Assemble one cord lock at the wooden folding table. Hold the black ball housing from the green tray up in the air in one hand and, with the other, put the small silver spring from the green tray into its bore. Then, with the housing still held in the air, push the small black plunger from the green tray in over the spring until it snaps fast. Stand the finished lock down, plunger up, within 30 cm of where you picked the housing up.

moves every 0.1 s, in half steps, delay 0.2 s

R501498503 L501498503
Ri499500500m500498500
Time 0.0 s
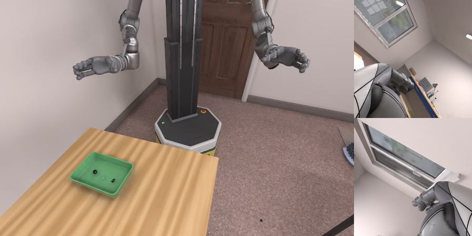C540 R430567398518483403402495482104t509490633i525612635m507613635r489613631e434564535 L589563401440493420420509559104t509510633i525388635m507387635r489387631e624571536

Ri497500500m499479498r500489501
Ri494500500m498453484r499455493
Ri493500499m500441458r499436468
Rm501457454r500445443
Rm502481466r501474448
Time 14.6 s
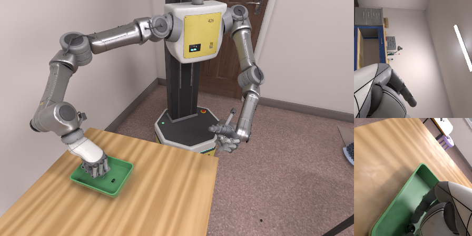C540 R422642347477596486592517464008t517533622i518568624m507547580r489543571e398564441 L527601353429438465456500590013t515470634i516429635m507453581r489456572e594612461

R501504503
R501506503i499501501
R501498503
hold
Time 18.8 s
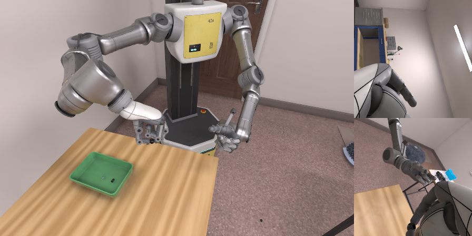C540 R480600344502598479598502519003t518537622i519564624m507549567r489546560e417559421 L527601353429438465456500590013t515470634i516429635m507453581r489456572e594612461

R588458500500478500500 L494492499e488484489
R584466503500480500500 L490488497e485480485
R576480505498484499500 L487486495e481480485
R562494510498490499500 L485484494e477480488
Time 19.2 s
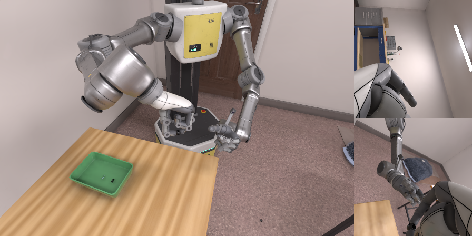C540 R499591343506598480593501536003t518537622i519564624m507549567r489546560e431557411 L527601352429438465456500590013t515470634i516429635m507453581r489456572e593611460

R545508512 L485486494e477482488
R533516515500498500500 L487486495e479482489
R520516513 L492492498e484486492
R513508509 L496492500e488488494
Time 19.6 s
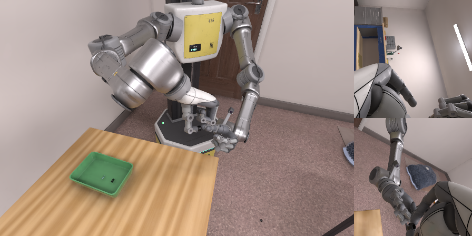C540 R513590345508598480590501544003t518537622i519564624m507549567r489546560e440557407 L523598350429438465456500590013t515470634i516429635m507453581r489456572e590607458

R508502506t500506499i501493497
hold
R501498503
hold
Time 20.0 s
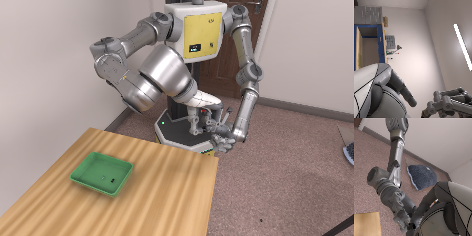C540 R516592346508598481590502544003t518537622i519564623m507549567r489546560e441559406 L522597349429438465456500590013t515470634i516429635m507453581r489456572e588605456

L501496503
Rt500506498 L496492503
L491488500
L484482496e477478488
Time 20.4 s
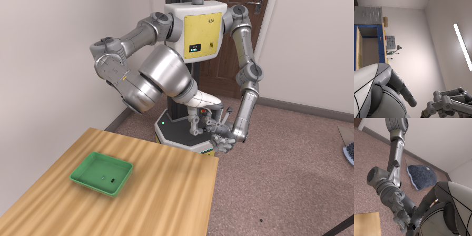C540 R516592346508598481590501544003t517537623i519564623m507549567r489546560e441559407 L522597349429438465456500590013t515470634i516429635m507453581r489456572e588605456

L480478494e472470485
L481480497e472476488
L488486498
L495490502
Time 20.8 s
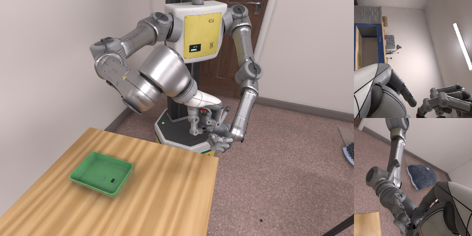C540 R516592346508598481590501544003t517537623i519564623m507549567r489546560e441559407 L519595348429438465456500590013t515470634i516429635m507453581r489456572e585602454

Rt500506498
hold
Lt500497500i500501500
Lt501494500i500504500
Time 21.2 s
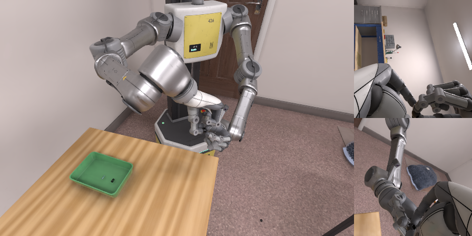C540 R516592346508598481590501544003t517537623i519564623m507549567r489546560e441559407 L517593347429438465456500590013t515470634i516429635m507453581r489456572e584600454

hold
Lt501495500i501505500
Lt501496500i501505500
Lt501496500i501505500
Rt500506498 Lt500501500i500505500
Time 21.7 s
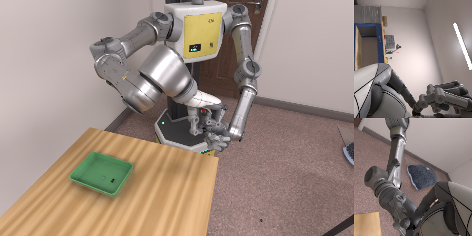C540 R516592346508598481590501544003t517537622i519564623m507549567r489546560e441559407 L517593347429438465456500590006t516465634i517433635m507453581r489456572e584600454

Lt500498499i500501499
Lt502484495i502514495m500500498r500500498
Lt504470488i505525488m500500496r500500497
Lt505462482i507534482r500500497
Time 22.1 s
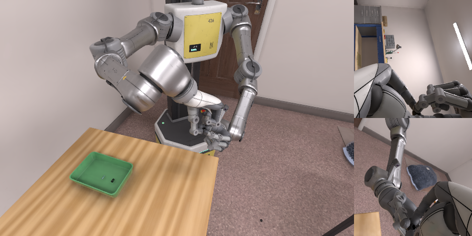C540 R516592346508598481590501544003t517537622i519564623m507549567r489546560e441559407 L517593347429438465456500590003t516464635i517437635m507453581r489456572e584600454

Lt505464482m500500497r500500497
Lt504464482m500500497r500500497
Rt500506498 Lt504464482m500500497r500500497
Lt504465482m500500497r500500497
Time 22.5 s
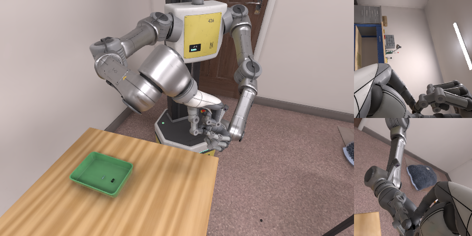C540 R516592346508598481590501544003t517537622i519564623m507549567r489546560e441559407 L517593347429438465456500590000t517461634i517438635m507453577r489456568e584600454

Rt500505499i501495498 Lt504465482m500500497r500499497
Rt500502499i500498499 Lt504465482m500500497r500499497
Rt500499500i500501500 Lt504465483m500500497r500499497
Lt504465483m500500497
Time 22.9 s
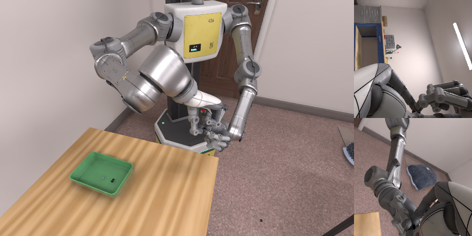C540 R516592346508598481590501544003t517537622i519564623m507549567r489546560e441559406 L517593347429438465456500590000t517461634i517438635m507452573r489456564e584600454

Rt500499500i500501500 Lt504465483m500500497r500499498
Rt500499500 Lt504465483m500499497
Rt500497500i500503500 Lt504465483r500498499
Rt499495500i499506500m500499504r500499503 Lt504465483
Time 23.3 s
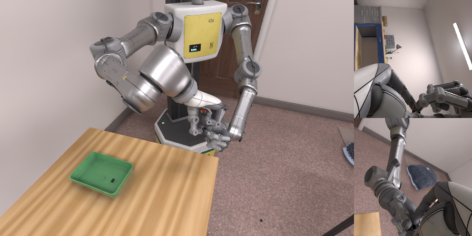C540 R516592346508598481590501544005t517536623i518566624m507549567r489546560e441559407 L517593347429438465456500590000t517461634i517438635m507452570r489455561e584600454

Ri499505500m500498507r500498506 Lt504465483
Rm500498508r500497507 Lt504465483
R501496503m500499508r500498507 Lt504465483
R501492503m500500506 Lt504465483
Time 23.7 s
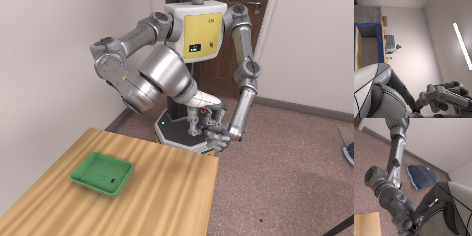C540 R516592346508598481590501544011t516531623i518571624m507547571r489545563e441559407 L517593347429438465456500590000t517461634i517438635m507451568r489453560e584600454

R501486503r500500503 Lt504465483
R495478502 Lt504465483
R486474502500504500500t500501500i500499500 Lt504465483
R468482501502510501500r500500501 Lt504465483
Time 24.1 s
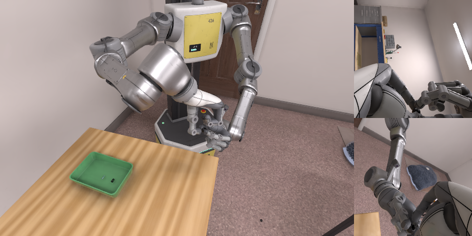C540 R516591346508598481590501544012t516530623i518571624m507546579r489543570e441558406 L517593347429438465456500590000t517461634i517438635m507451568r489453560e584600454

R448498500503514499500 Lt503465483
R427516498503518499500i500499500 Lt503465483
R413530498504522500500t500501500 L501498503t503465483
R409536498505524498500i500499500 Lt503465483
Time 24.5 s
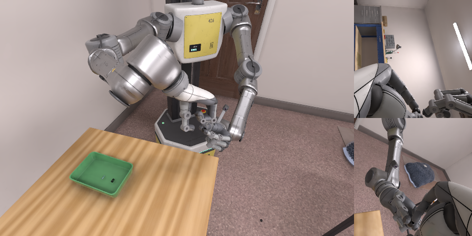C540 R509588346507598481592501538011t516531623i518571624m507547580r489543571e436556409 L517593347429438465456500590000t517461634i517438635m507451568r489453560e584600454

R406538499505524498500i500498500 Lt503465483
R406538499504524500500 Lt503465483
R407538497504524500500t500501500 Lt503465483
R407538497504524500500 Lt503465483
